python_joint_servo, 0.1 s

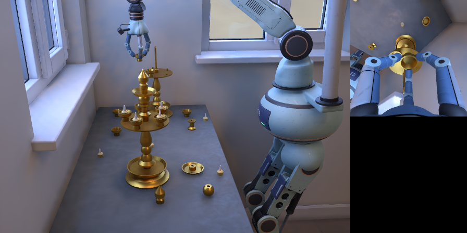R joints 15 40 60 -2 75 65, 600 -170 304, -2 -5 -100, 20 -98 5, 36, tips 0 -26 146, 23 13 146, -23 13 146. Torso joints 308. Base. Camera 525 1345 648, -5 -92 -39, -100 5 -1
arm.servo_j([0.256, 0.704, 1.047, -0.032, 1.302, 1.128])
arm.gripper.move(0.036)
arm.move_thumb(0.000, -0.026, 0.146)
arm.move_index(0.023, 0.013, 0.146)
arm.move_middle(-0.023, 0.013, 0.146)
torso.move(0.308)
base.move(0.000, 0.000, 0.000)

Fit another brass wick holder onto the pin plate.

arm.servo_j([0.332, 0.704, 1.041, -0.042, 1.311, 1.203])
arm.gripper.move(0.022)
arm.move_thumb(0.000, -0.016, 0.142)
arm.move_index(0.009, 0.007, 0.141)
arm.move_middle(-0.010, 0.006, 0.140)
